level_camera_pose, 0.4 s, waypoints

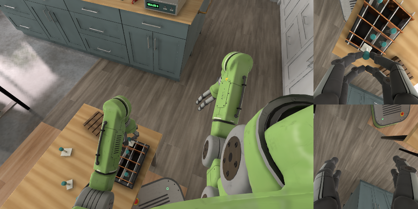R 276 621 397, 0 100 0, -99 0 -14, 126, tips 18 -74 147, 18 74 147, -18 74 147, -18 -74 147. L -135 699 265, 0 100 0, -98 0 -18, 13, tips 18 15 147, 18 -14 147, -18 -7 144, -18 6 144. Base. Camera 1593, 0 84 54, 100 0 0
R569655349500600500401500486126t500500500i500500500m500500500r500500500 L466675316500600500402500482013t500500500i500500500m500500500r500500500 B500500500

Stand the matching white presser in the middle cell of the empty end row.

L467679316500600500402500482000t500491496i501512495m500503499r500498499
